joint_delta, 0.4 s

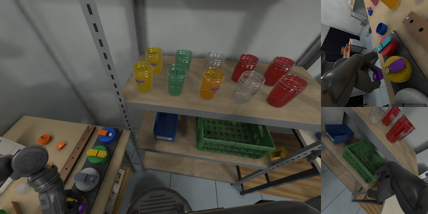R joints -35 27 81 127 77 -99 -26, 136 -522 984, 0 -1 -100, 100 0 0, 24, tips 15 19 124, 15 74 126, 6 43 74, -10 40 66, -22 39 60. L joints 59 83 -94 134 106 -78 -147, 124 257 884, -1 -42 -91, 100 -2 0, 14, tips 15 -26 124, 15 -65 126, 6 -45 63, -10 -43 56, -22 -42 51. Torso joints 341. Base. Camera 70 -8 1428, 64 -7 -76, -11 -99 0

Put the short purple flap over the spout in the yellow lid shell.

R500500500500500500500501t500501500i500500501m500500501r500500501l501500500 L495500497500499505503487t501494499i501507498m500500501r500501501l501500501 B500500500
